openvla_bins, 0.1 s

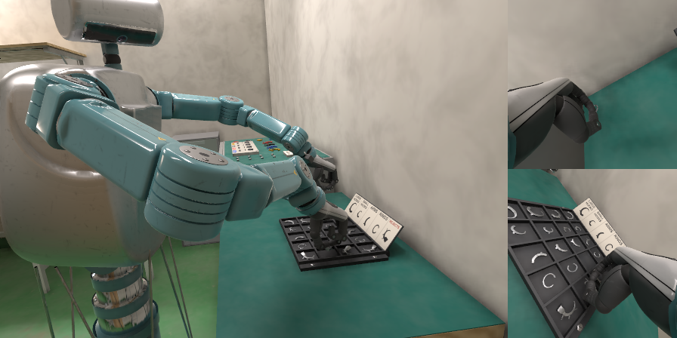R 175 184 690, 8 97 24, 90 -17 39, 0, tips 18 38 106, 19 53 108, 6 45 63. L 253 77 1059, 9 97 23, -92 17 -35, 0, tips 17 -39 106, 19 -52 108, 7 -44 64. Base. Camera 372, -8 -97 -23

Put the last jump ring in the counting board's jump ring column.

128 129 128 128 126 128 0 128 128 128 128 128 128 128 128 128 128 128 127 128 128 128 0 128 128 128 128 128 128 128 128 128 128 128 128
